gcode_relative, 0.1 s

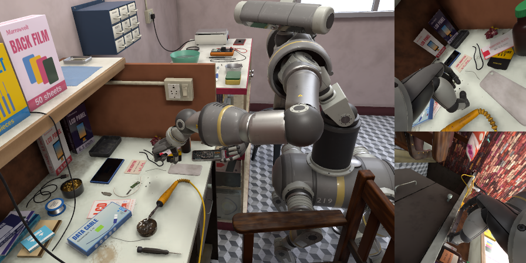R 479 241 757, 94 15 -31, -16 99 0, 40, tips 12 4 104, 13 74 105, 5 38 54, -8 36 49, -18 35 44. L 643 395 819, 0 0 -100, -98 22 0, 10, tips 14 -23 91, 14 -55 91, 5 -36 63, -8 -34 56, -18 -33 50. Camera 370 1133 1386, 19 -84 -50, -98 -19 -6

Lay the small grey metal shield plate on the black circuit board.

T1 G91 G1 X0.0 Y0.0 Z0.0 A0.0 B0.0 C0.0 S24.3
T2 G91 G1 X6.8 Y4.5 Z-0.9 A0.0 B0.0 C3.9 S9.6
